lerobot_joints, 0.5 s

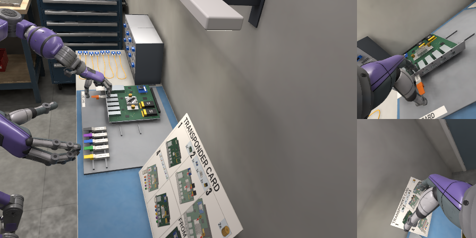R joints 38 75 41 139 -115 95 -42, 421 -356 414, 86 43 -26, 35 -89 -30, 96, tips 15 -12 123, 21 106 124, 4 106 125, -13 107 122. L joints 115 75 -106 118 45 -49 61, 509 302 52, 8 0 -100, -100 0 -8, 78, tips 15 0 125, 24 -93 125, 6 -92 125, -10 -40 66. Torso joints 439. Base. Camera 487 -845 815, 28 74 -61, 96 -27 11
{"right_j1.pos": 38.5, "right_j2.pos": 74.8, "right_j3.pos": 40.7, "right_j4.pos": 138.9, "right_j5.pos": -114.6, "right_j6.pos": 95.2, "right_j7.pos": -42.4, "right_grip.pos": 100, "right_thumb_x.pos": 15.0, "right_thumb_y.pos": -12.0, "right_thumb_z.pos": 123.1, "right_index_x.pos": 21.1, "right_index_y.pos": 105.7, "right_index_z.pos": 124.2, "right_middle_x.pos": 4.0, "right_middle_y.pos": 106.3, "right_middle_z.pos": 125.3, "right_ring_x.pos": -12.5, "right_ring_y.pos": 106.7, "right_ring_z.pos": 121.6, "left_j1.pos": 114.7, "left_j2.pos": 75.3, "left_j3.pos": -106.3, "left_j4.pos": 117.7, "left_j5.pos": 45.1, "left_j6.pos": -49.1, "left_j7.pos": 61.5, "left_grip.pos": 81, "left_thumb_x.pos": 14.9, "left_thumb_y.pos": 0.0, "left_thumb_z.pos": 124.5, "left_index_x.pos": 23.5, "left_index_y.pos": -93.1, "left_index_z.pos": 125.2, "left_middle_x.pos": 6.1, "left_middle_y.pos": -92.0, "left_middle_z.pos": 125.0, "left_ring_x.pos": -10.0, "left_ring_y.pos": -40.4, "left_ring_z.pos": 66.2, "t1.pos": 439.2, "forward.pos": 0.0, "left.pos": 0.0, "turn_left.pos": 0.0}

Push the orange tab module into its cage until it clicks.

{"right_j1.pos": 38.5, "right_j2.pos": 74.8, "right_j3.pos": 40.7, "right_j4.pos": 138.8, "right_j5.pos": -114.6, "right_j6.pos": 95.2, "right_j7.pos": -42.3, "right_grip.pos": 100, "right_thumb_x.pos": 14.9, "right_thumb_y.pos": -12.0, "right_thumb_z.pos": 123.1, "right_index_x.pos": 21.1, "right_index_y.pos": 105.6, "right_index_z.pos": 124.3, "right_middle_x.pos": 3.9, "right_middle_y.pos": 106.3, "right_middle_z.pos": 125.3, "right_ring_x.pos": -12.6, "right_ring_y.pos": 106.7, "right_ring_z.pos": 121.6, "left_j1.pos": 113.7, "left_j2.pos": 75.5, "left_j3.pos": -106.3, "left_j4.pos": 118.2, "left_j5.pos": 42.1, "left_j6.pos": -48.2, "left_j7.pos": 63.7, "left_grip.pos": 68, "left_thumb_x.pos": 14.9, "left_thumb_y.pos": -7.8, "left_thumb_z.pos": 124.5, "left_index_x.pos": 23.5, "left_index_y.pos": -83.2, "left_index_z.pos": 125.2, "left_middle_x.pos": 6.0, "left_middle_y.pos": -84.3, "left_middle_z.pos": 125.2, "left_ring_x.pos": -10.0, "left_ring_y.pos": -40.6, "left_ring_z.pos": 65.9, "t1.pos": 439.1, "forward.pos": 0.1, "left.pos": 0.0, "turn_left.pos": 0.0}
